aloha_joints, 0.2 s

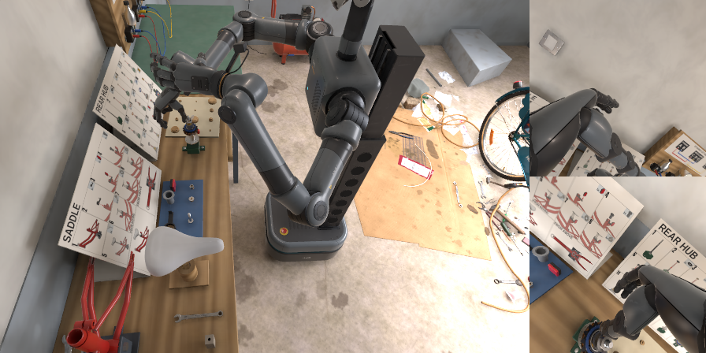R joints 82 39 -74 91 68 -71 63, 636 17 973, -20 2 -98, 97 17 -20, 56, tips 21 10 124, 27 82 125, 6 82 125, -13 41 67. L joints 31 58 15 115 -105 56 -96, 546 171 1322, 39 -91 -16, -92 -38 -9, 96, tips 17 13 122, 29 -106 123, 6 -107 125, -18 -107 121. Torso joints 623. Base. Camera 405 876 1754, -9 -60 -79, -100 7 7
[0.541, 1.017, 0.259, 2.006, -1.829, 0.984, -1.678, 1.00, 0.017, 0.013, 0.122, 0.029, -0.106, 0.123, 0.006, -0.107, 0.125, -0.018, -0.107, 0.121, 1.433, 0.686, -1.296, 1.588, 1.190, -1.247, 1.104, 0.58, 0.021, 0.010, 0.124, 0.027, 0.082, 0.125, 0.006, 0.082, 0.125, -0.013, 0.041, 0.067, 0.623, 0.000, 0.000, 0.000]

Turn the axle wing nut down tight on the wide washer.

[0.550, 1.017, 0.247, 2.002, -1.836, 0.982, -1.674, 1.00, 0.017, 0.013, 0.122, 0.029, -0.106, 0.124, 0.006, -0.107, 0.125, -0.018, -0.107, 0.121, 1.423, 0.706, -1.291, 1.576, 1.197, -1.237, 1.069, 0.43, 0.015, 0.021, 0.123, 0.027, 0.082, 0.125, 0.006, 0.082, 0.124, -0.013, 0.041, 0.066, 0.623, 0.000, 0.000, 0.000]
